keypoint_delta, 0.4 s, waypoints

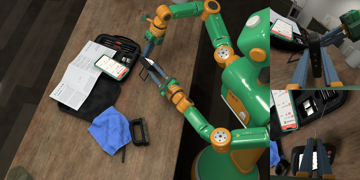R -30 1123 895, -37 90 -21, 75 43 51, 7. L 0 1116 822, -53 6 85, 64 -62 45, 25. Camera 2124, -6 84 54, 100 7 0

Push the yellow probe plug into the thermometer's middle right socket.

R498500502507502498497497491 L499500505484514489514485511
